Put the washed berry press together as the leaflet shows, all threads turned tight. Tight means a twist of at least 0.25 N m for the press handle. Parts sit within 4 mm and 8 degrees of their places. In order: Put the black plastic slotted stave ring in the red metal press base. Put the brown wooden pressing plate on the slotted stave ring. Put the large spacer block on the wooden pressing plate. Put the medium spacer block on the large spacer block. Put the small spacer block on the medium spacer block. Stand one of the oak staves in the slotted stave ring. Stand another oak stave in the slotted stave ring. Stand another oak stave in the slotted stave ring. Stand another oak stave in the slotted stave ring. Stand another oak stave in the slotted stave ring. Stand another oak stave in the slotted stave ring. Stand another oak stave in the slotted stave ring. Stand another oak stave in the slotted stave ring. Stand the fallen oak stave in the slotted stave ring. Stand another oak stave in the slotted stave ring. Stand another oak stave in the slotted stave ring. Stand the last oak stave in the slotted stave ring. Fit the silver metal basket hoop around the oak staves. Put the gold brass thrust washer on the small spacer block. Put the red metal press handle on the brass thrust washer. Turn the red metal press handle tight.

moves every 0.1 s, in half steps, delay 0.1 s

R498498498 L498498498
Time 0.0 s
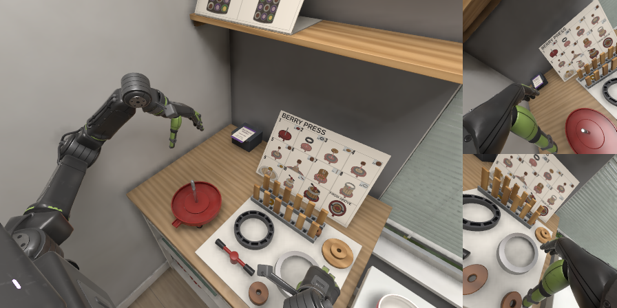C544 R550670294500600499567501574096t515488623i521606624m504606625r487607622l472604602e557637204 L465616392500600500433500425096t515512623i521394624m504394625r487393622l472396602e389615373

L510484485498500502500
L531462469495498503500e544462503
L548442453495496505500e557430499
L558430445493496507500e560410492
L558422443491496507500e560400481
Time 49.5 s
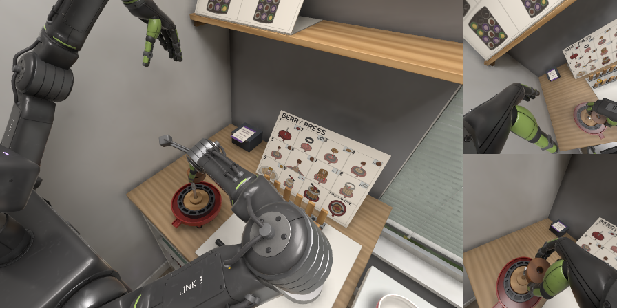C544 R473638373465593507524502597050t515510624i524573625m507577625r490543556l478542551e520573280 L457560402489597479450477416096t515512623i521394624m504394625r487393622l472396602e397558371

R472542520504480503500t502518498e518554539
R489546506504488501500e516546525
R496532499e510528512
R498512498
hold
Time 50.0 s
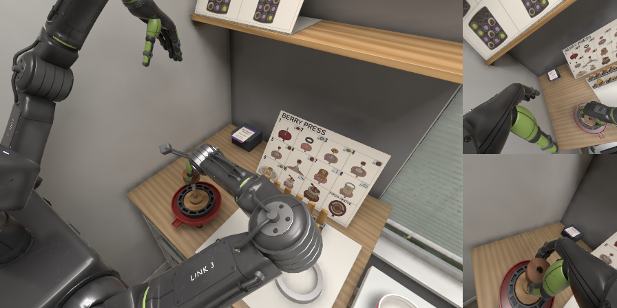C544 R466647378463593504509500600050t516510625i524573625m507577625r490543556l478542551e522583290 L457560402489597479450477416096t515512623i521394624m504394625r487393622l472396602e397558371

hold
hold
hold
hold
R500500498
hold
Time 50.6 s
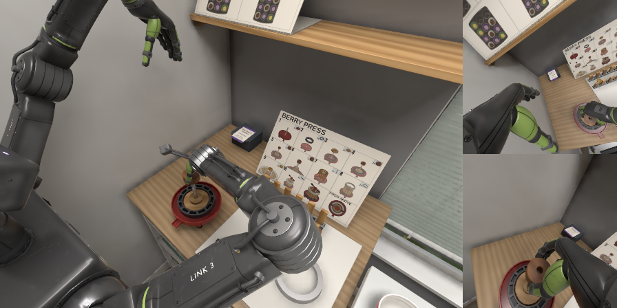C544 R466647378463593504509500600050t516510625i524573625m507577625r490543556l478542551e522583290 L457560402490597479450477416096t515512623i521394624m504394625r487393622l472396602e397558371

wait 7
R496498497
hold
hold
hold
hold
hold
hold
Re504512503
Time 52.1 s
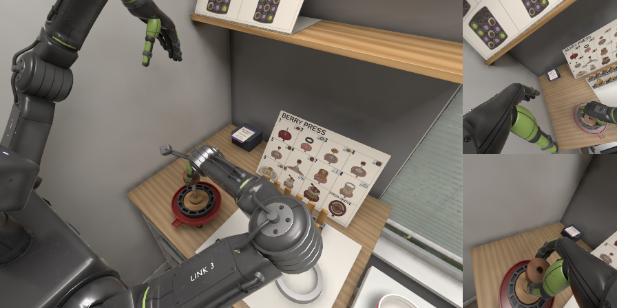C544 R466648378463593504509500600050t516510625i524573625m507577625r490543556l478542551e522583290 L457560402490597479450477416096t515512623i521394624m504394625r487393622l472396602e397558371

Re512530502
Re518542501
Re516538501
hold
hold
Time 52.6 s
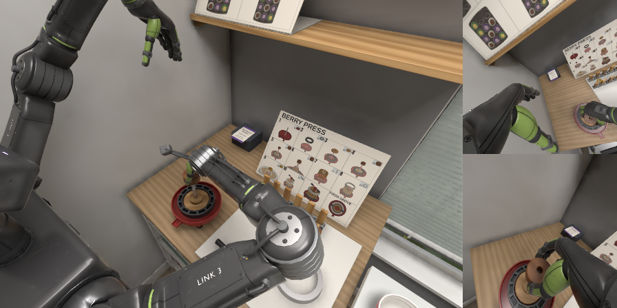C544 R466648378463593504509500600050t516510625i524573625m507577625r490543556l478542551e525590290 L457560402490597479450477416096t515512623i521394624m504394625r487393622l472396602e397558371

hold
R496500501498500498500t500518498i499491499
R493506503e492492511
R494512501e492490511
R496514499e495492507
